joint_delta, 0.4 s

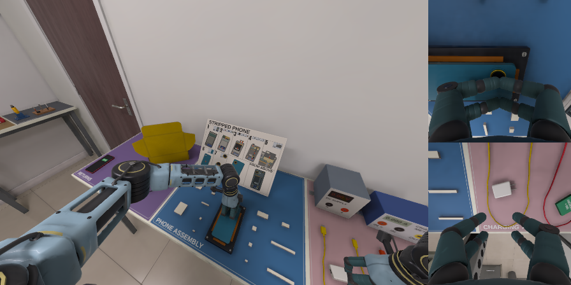R joints 68 98 -86 138 -101 76 -38, 303 -340 130, 0 0 -100, -20 -98 0, 42, tips 19 -29 131, 19 29 131, -19 29 131, -19 -29 131. L joints 70 20 -95 80 78 -68 -131, 472 21 21, -3 -15 -99, 98 -20 1, 0, tips 18 5 106, 19 -6 106, -19 -5 107, -19 6 107. Torso joints 784. Base. Camera 137 20 648, 77 20 -61, 25 -97 0

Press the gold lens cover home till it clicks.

R500501499500499499500501t500500500i500500500m500500500r500500500 L507521512530510496497500t500496499i500507497m500507495r500494495 B500500500
